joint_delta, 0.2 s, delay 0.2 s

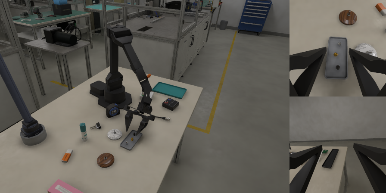R joints -77 -27 143 78 101 68, 281 -555 271, 88 47 -9, 46 -88 -10, 66. L joints 13 3 132 58 46 70, 360 276 57, 9 -64 -76, -99 -16 2, 48. Camera 771 -227 667, -48 69 -54, 80 60 5

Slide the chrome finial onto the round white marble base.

L514514500512484492491
